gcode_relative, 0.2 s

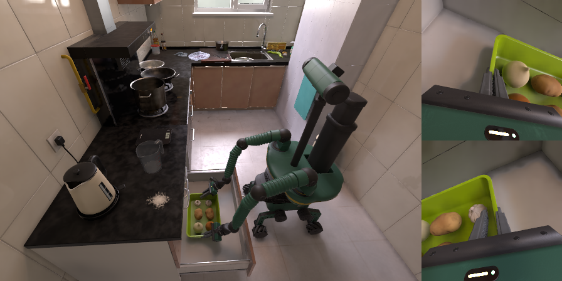R 692 -38 241, 77 10 -63, 0 -99 -16, 18. L 692 287 240, 76 -11 -64, 0 -99 17, 3. Base. Camera 691 874 1607, -6 -76 -64, -100 7 1

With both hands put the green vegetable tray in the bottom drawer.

T1 G91 G1 X0.1 Y-0.7 Z0.1 A0.0 B0.0 C0.0 S25.6
T2 G91 G1 X0.0 Y0.0 Z0.0 A0.0 B0.0 C0.0 S25.6
